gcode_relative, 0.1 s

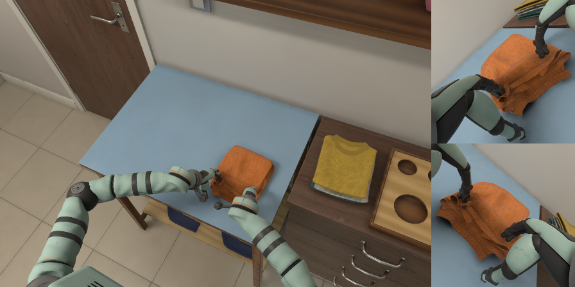R 629 -32 22, -3 16 -99, 100 1 -3, 66, tips 13 0 104, 18 79 105, 3 79 105. L 634 96 21, -5 -15 -99, -100 9 3, 67, tips 13 0 105, 17 -79 105, 3 -79 105. Base. Camera 206 -257 1125, 45 32 -83, 46 -89 -10

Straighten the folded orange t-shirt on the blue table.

T1 G91 G1 X0.0 Y0.0 Z-2.0 A0.0 B0.0 C0.0 S65.5
T2 G91 G1 X-0.6 Y0.8 Z-1.9 A0.0 B-0.1 C-0.5 S66.4
